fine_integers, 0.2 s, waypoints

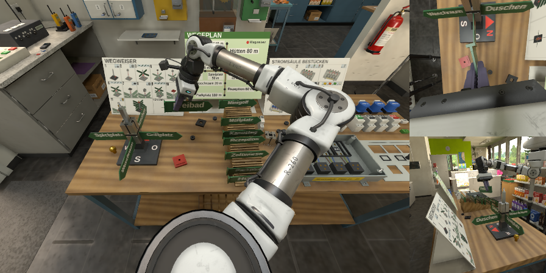R 737 99 1064, -8 42 -90, 98 19 0, 3. Base. Camera 247 -1 1462, 65 -1 -76, -2 -100 0
73743,9896,106442,-17689,-21338,-3930,323,0,0,0

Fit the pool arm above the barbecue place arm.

72171,15711,106283,-19381,-21049,-3460,0,1,0,1
